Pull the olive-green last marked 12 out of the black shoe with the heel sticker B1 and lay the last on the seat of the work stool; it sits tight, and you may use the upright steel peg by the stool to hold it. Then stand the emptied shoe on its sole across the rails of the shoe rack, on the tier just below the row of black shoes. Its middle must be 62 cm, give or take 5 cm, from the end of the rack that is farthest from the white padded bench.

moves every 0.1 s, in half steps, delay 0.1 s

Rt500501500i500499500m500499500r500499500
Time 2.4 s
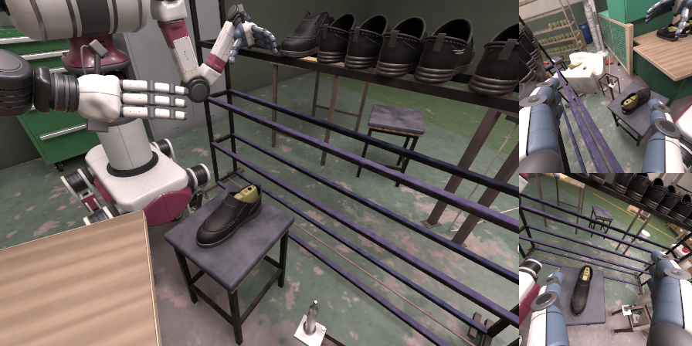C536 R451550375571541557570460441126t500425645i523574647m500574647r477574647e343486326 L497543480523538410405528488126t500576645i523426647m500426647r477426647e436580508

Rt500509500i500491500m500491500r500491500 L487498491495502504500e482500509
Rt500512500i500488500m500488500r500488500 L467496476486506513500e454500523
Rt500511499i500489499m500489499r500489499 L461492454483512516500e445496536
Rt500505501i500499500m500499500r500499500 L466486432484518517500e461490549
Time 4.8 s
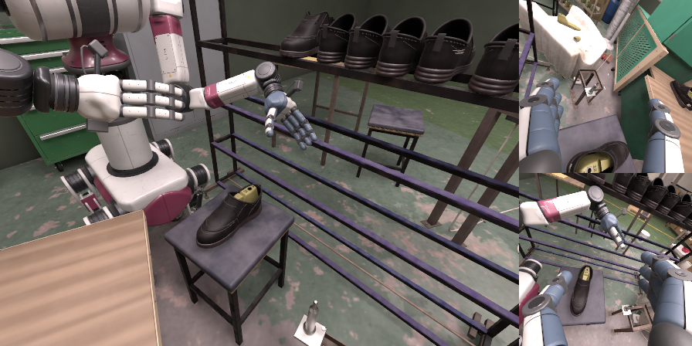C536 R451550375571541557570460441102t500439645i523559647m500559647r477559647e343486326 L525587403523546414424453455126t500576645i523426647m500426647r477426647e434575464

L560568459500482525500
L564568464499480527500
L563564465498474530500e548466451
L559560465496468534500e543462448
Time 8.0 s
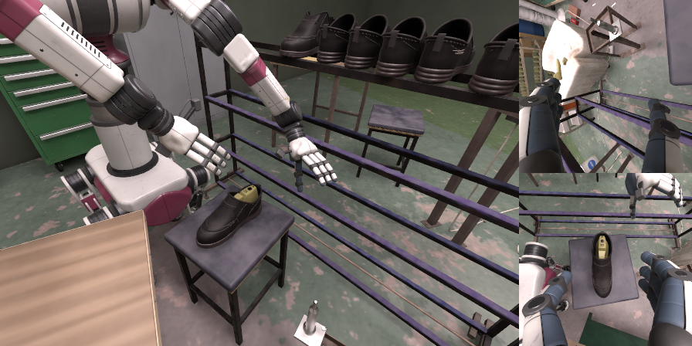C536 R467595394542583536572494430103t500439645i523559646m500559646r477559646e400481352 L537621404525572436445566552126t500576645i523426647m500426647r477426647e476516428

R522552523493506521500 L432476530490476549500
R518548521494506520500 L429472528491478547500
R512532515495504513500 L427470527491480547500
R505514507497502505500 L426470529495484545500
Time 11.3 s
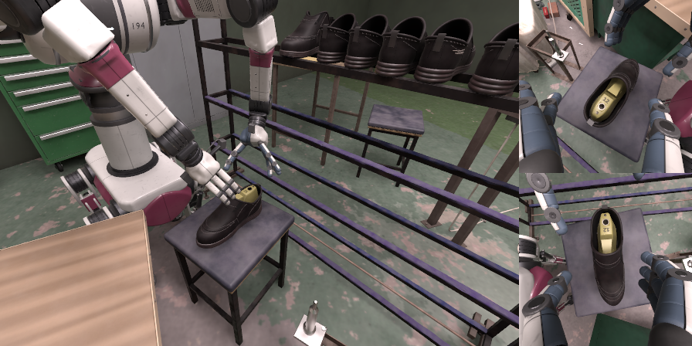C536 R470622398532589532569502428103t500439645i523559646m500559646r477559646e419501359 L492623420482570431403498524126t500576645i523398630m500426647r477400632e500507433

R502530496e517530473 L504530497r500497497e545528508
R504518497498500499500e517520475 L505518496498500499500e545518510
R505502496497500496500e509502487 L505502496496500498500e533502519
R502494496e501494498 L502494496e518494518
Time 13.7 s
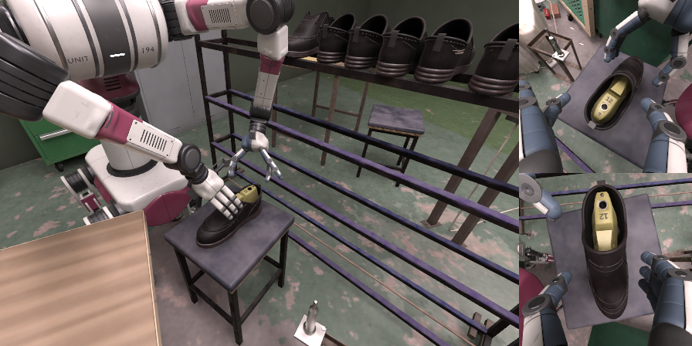C536 R471641399530591529569501428103t500439645i523559646m500559646r477559646e415528344 L493626419482570430403500524098t500561645i523398630m500445647r477397629e509510436

R501556503 Lt500494500m500512500
R502550501 Lt500493499m500512500
R500548500 Lt500492499m500512500
R500544500 Lt500492499m500512500
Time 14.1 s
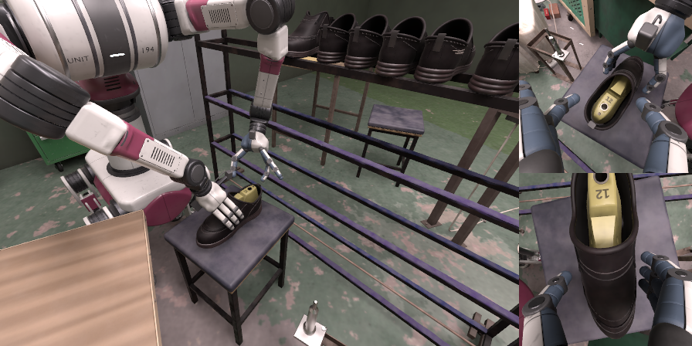C536 R471651400529591529569500428103t500439645i523559646m500559646r477559646e417537348 L493626419482570430403500524079t500554645i523398630m500457647r477397629e509510436

R500536500 Lt500491500m500512500
R500518500 Lt500491500m500512500
Lt500490500m500505500
Lt500491500m500505500
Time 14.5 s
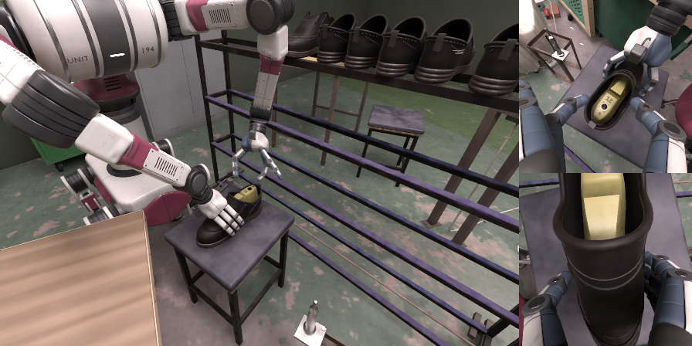C536 R471656400530591529569500428103t500439645i523559646m500559646r477559646e417540349 L493626419482569430403500524056t500543645i523398630m500470647r477397629e509510436

R500500500499500502500 Lt500489500
Lt500488500
Lt500498500m500505499
Lt500488498i500502501m500520494r500504503
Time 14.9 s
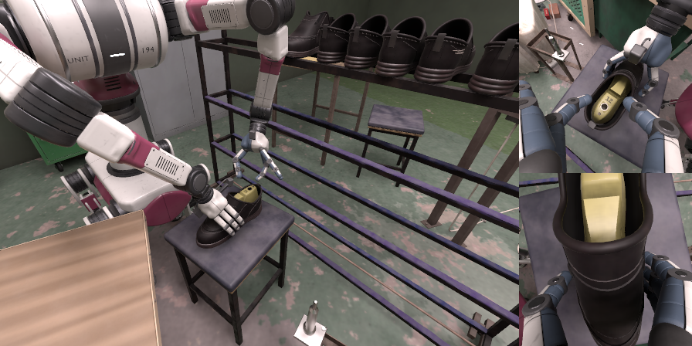C536 R471656400529592528569501428103t500439645i523559646m500559646r477559646e418540350 L493626419482569430403500524044t500534645i523398630m500473647r477397629e509510436

Rt500506500i500495500m500495500r500495500 Lt500495500i500500499m500499500r500499500
Lt500488498i500501500m500510497r500502502
Ri500495500m500495500r500495500 Lt500499501i500498498m500490503r500498498
Ri500495500m500495500r500499500 Li500499499r500499499
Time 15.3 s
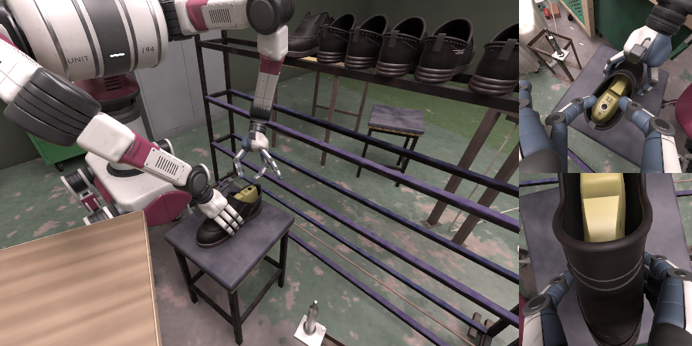C536 R471656399529592528569500428094t500444645i523555646m500555646r477556646e418540350 L493626419482569430403500524027t500526644i523399630m500481645r477399630e509510436

Ri500494500m500494500 Lt500503501i500499500m500491502
Rt500502499i500494500m500499500 Li500499500
Rt500503499i500499500
R499500502t500503499
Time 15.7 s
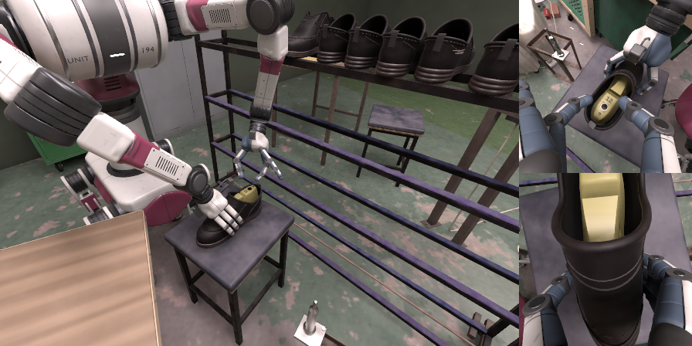C536 R471656399529592528569500428090t500447644i523552646m500555646r477556646e418540350 L493626419482569430403500524039t500529645i523397629m500473647r477398629e509510436

Rt500503500
Rt500503500
hold
Rt500502500
Rt500502500
hold
Rt500498501m500498501r500498501
Rt500510501i500492501m500492501r500492501
Rt500525498i500484500m500484501r500484501
Rt500540492i500476499m500476499r500476500
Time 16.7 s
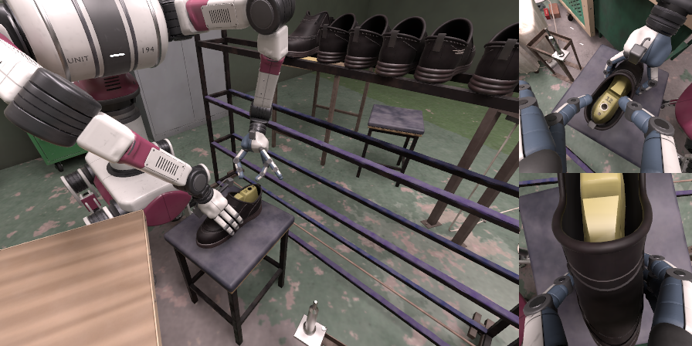C536 R471656399529592528569500428084t500452645i523551647m500554647r477555647e418540350 L493626419482569430403500524039t500529645i523398629m500472647r477398629e509510436

Rt500538491m500476499r500476499
Rt500538491i500476498m500476499r500476499
hold
Rm500476499
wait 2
R489500490 L489506487497506501500
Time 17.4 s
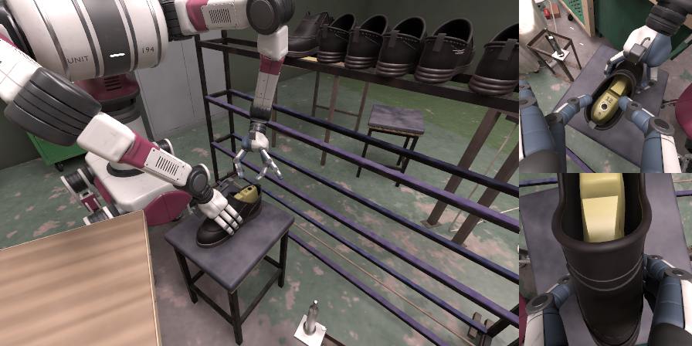C536 R471656399529592528569500428081t500453645i523550647m500552647r477554647e418540350 L493626419482570430403500524039t500529645i523398629m500472647r477398629e509510436

R480500478 L477510474495510502500
R475500466 L471512469495510502500
R474500464 L469512468495512502500
R472500463 L471512469495512502500
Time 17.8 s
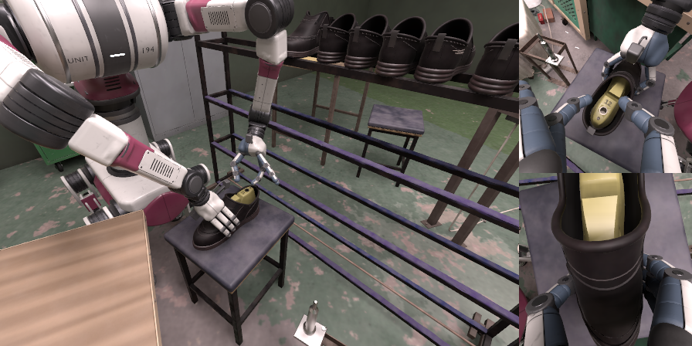C536 R467656396529591529569501428081t500453645i523550647m500552647r477554647e414539345 L488628414477567429405500531039t500529645i523398629m500472647r477398629e508513433

R472500463 L471512469496510503500
R472500463e472498467 L473512470495510502500
R472498463e471498469 L471512469495512502500
R473498465e475494474 L473514470495512502500
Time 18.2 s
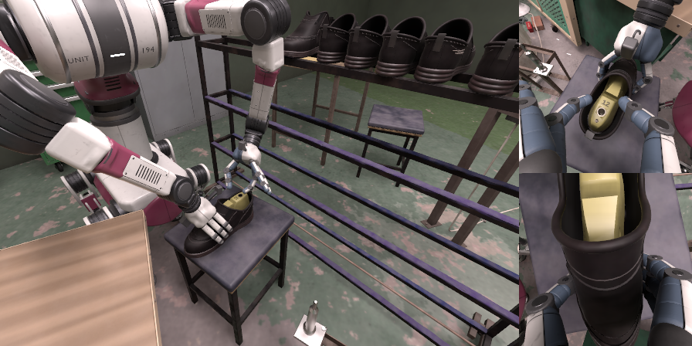C536 R461656388529591529569501428081t500453645i523550647m500552647r477554647e409539340 L481631406469563429408500540039t500529645i523398629m500472647r477398629e505517430

R477498467 L474510473495510502500
R486498479 L484506483497506501500
hold
hold
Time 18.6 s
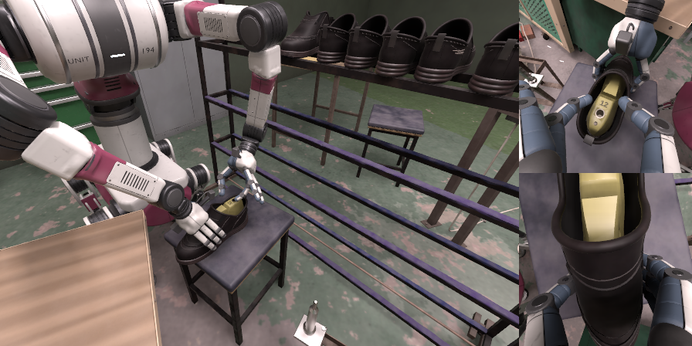C536 R458656385529591528569501428081t500453645i523550647m500552647r477554647e407538337 L477633402465562429411500545039t500529645i523398629m500472647r477398629e503519427

hold
L496518498500498500500
L491532495
L489534494
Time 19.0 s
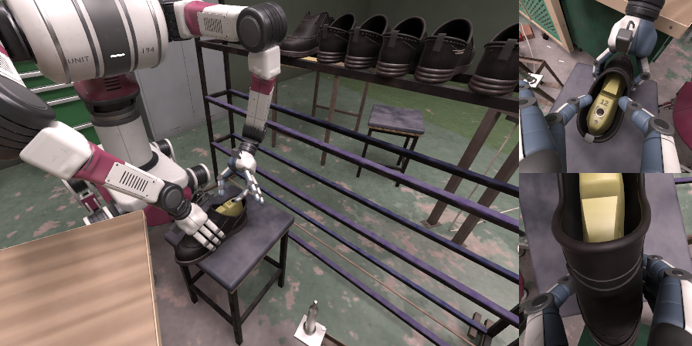C536 R458656384529592528569501428081t500453645i523550647m500552647r477554647e407538337 L476635402465562429410500544039t500529645i523398629m500472647r477398629e503523427

L490528493
L491520491
L489514490
L488510489
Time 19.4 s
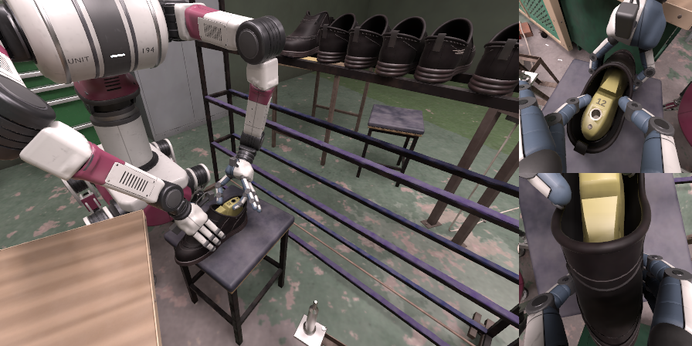C536 R458656384529592528569501428081t500453645i523550647m500552647r477554647e407538337 L474641400465561429410500544040t500529645i523398629m500471647r477398629e502527426

L487506491
L491504495t500501500
L494502499
Lt500504501m500502500
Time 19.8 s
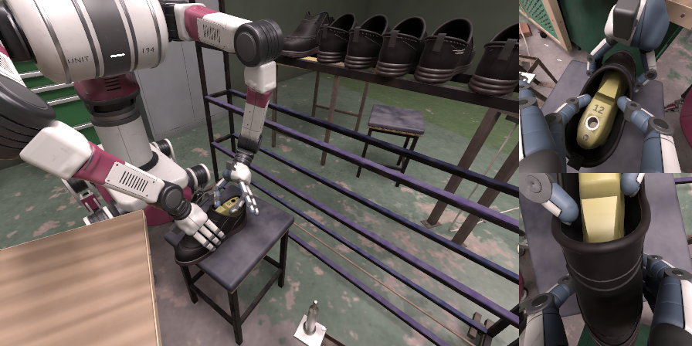C536 R458656384529592528569501428081t500453645i523549647m500552647r477554647e407537337 L473642399465562429410500544038t500527644i523398629m500471647r477398629e501528426

hold
Lt500499501m500501500
Lt500494499i500501501m500513497r500502502
Lt500483494i500504503m500529489r500504504
Lt500474488i500507505m500542479r500506505
Lt500478490i500506505m500538482r500506505
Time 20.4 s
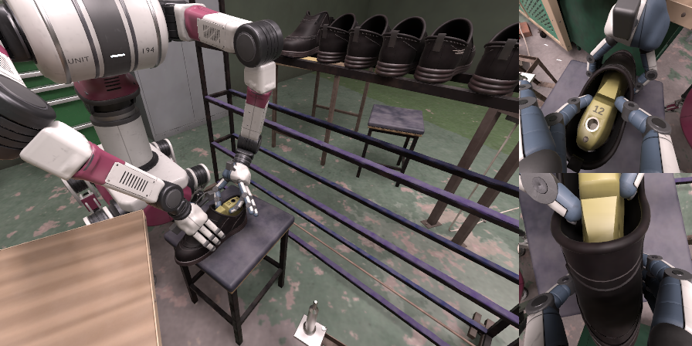C536 R458656384529592528570501428081t500453645i523549647m500552647r477553647e407538337 L472642398465562429410500544029t500521643i523403634m500474646r477402633e501528426

Lt500484494i500506505m500530488r500506505
Lt500489496i500507505m500525491r500506505
Lr500507505
Lt500488496i500507504
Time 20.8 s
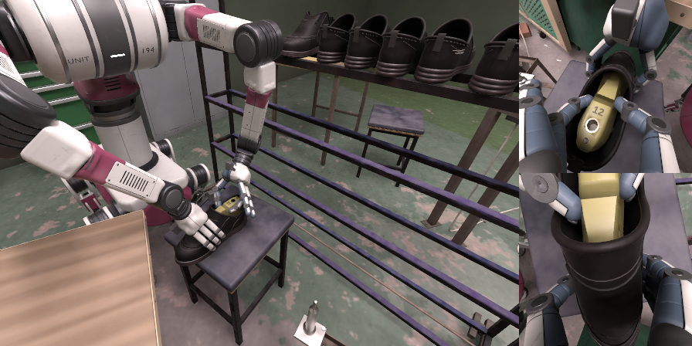C536 R458656384529591529570501428081t500453645i523549647m500552647r477553647e407537337 L472642398465562429410500544030t500522643i523410639m500474646r477408638e501528425

Li500507504
Li500507504m500526490r500504502
Lt500484494i500507504m500531487
Lt500475489m500543477r500504502
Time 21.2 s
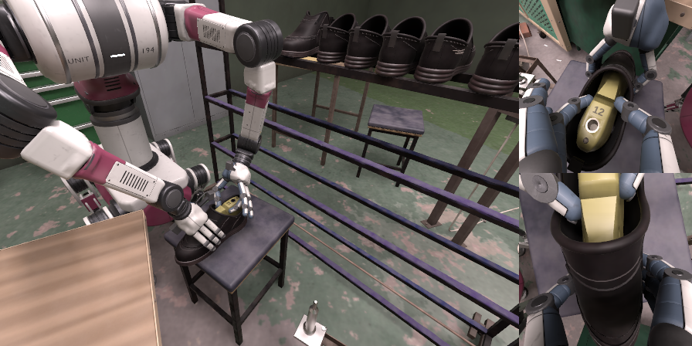C536 R458656384528592529570501429081t500453645i523549647m500552647r477553647e407537337 L472642398465562429410500544029t500522643i523417643m500475646r477414641e501528425

Lt500474487i500504502m500545475r500504502
Lt500472487m500546475r500505502
R500500496500504500500i500479499m500478499 Lt500479490m500537479r500505502
Rt500541491i500480499m500479499r500479500 Lt500492498i500502501m500523488r500505502
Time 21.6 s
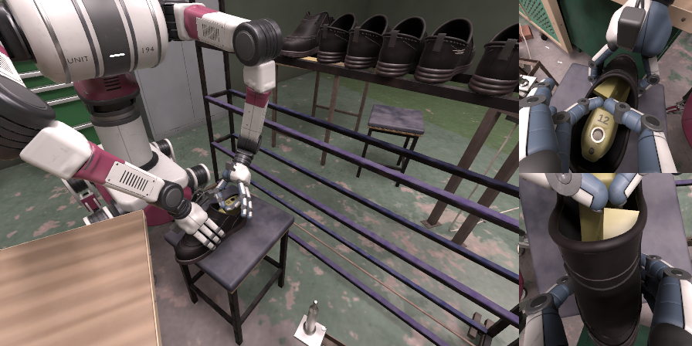C536 R458656385529591529570500429081t500451645i523548647m500551647r477552647e407538337 L472641397465561429410501544000t500504637i523421645m500493641r477420644e501527425

Lt500499502i500503501m500512496r500505502
L503504515t500503503i500504501m500508498r500506503
L507484517504504502500t500508504i500496498m500503499r500498499
L513462523504510502500t500516505i500486493m500491502r500483491
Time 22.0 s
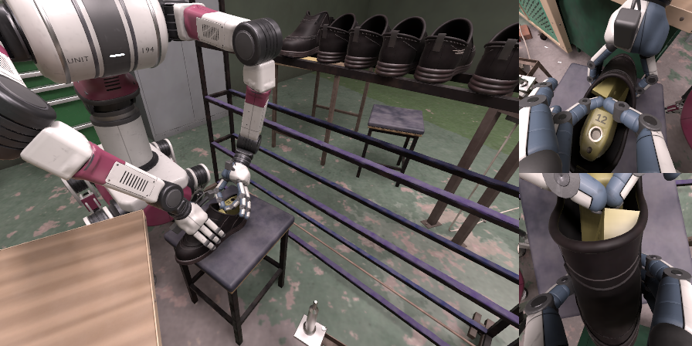C536 R458656385529591529570500429081t500451645i523548647m500551647r477552647e407538337 L472639398464561430411500546000t500507640i523423645m500490643r477424646e501526425

L531446532503518499500t500521505i500477486m500484503r500480489
L544442537504524497500t500518504i500481487m500482504r500480486e502436505
L554446544504526497500i500488491r500488491e501442507
L552452543503522499500i500493494r500492493
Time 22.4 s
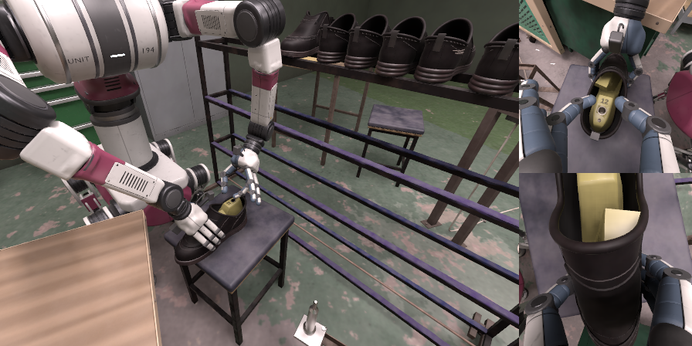C536 R458656384529591529569501428081t500451645i523548647m500551647r477552647e407537337 L481628406454564438420500559033t500526645i523401632m500475646r477401632e502513426

Re478518486 L533472528502514501500r500496497
Re458536476 L511492510t500501500
Re449546473 L500500500
Re446550478
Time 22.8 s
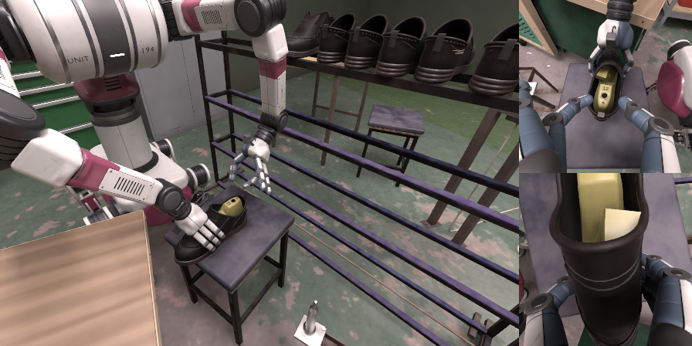C536 R458656384529592528569501428081t500452645i523548647m500551647r477552647e400544334 L485624410450564441423500564037t500529645i523398629m500474646r477397629e503510427

Re445552485 L500500500
Re447554490
R501492503496500503500e468536497 L517490516500504500500
R504482505490500506500e501506503 L541472538500510500500
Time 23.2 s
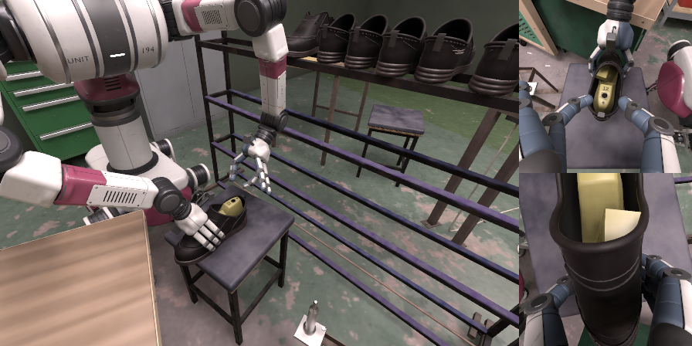C536 R458655384528592527569501428081t500452645i523548647m500551647r477552647e390554331 L486623411450564442424499565037t500529645i523397629m500474646r477397629e503509428

R509474509485500508500 L552464548500514500500
R508470511484500510500 L547468545500514500500
R508468511485500510500 L530480529500510500500
R508470511485500510500 L513492514
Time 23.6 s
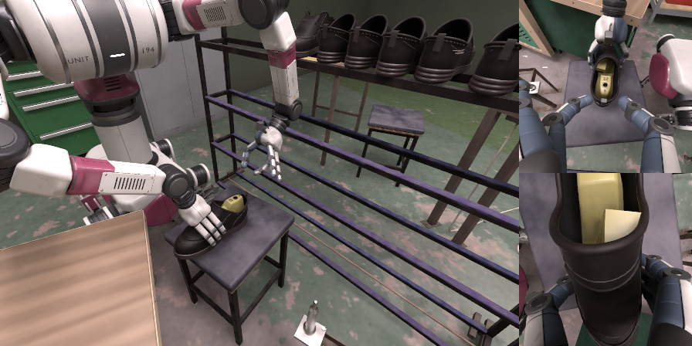C536 R460649386520597516569497428081t500451645i523548647m500551647r477552647e396550333 L496617420445564447431500572037t500529645i523397629m500474646r477397629e505505432

R510472512484500510500
R510474512484498510500
R509474514484498510500
R509474514484500510500
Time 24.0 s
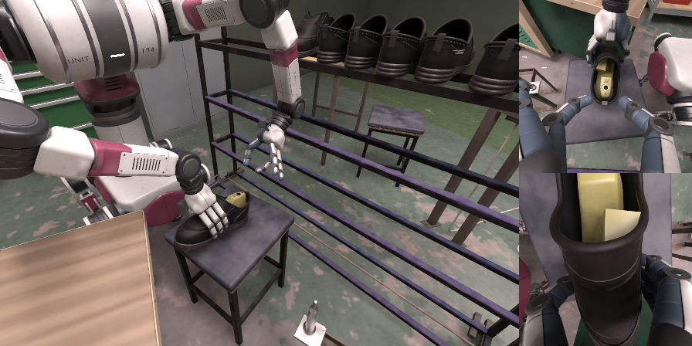C536 R461645388514599505570494429081t500451645i523548647m500551647r477552647e405545338 L496617420445564447431500572037t500529645i523397629m500474646r477397629e505505432

R510476515484498510500
R511478513485498510500
R511478513485498510500
R512480515485498510500
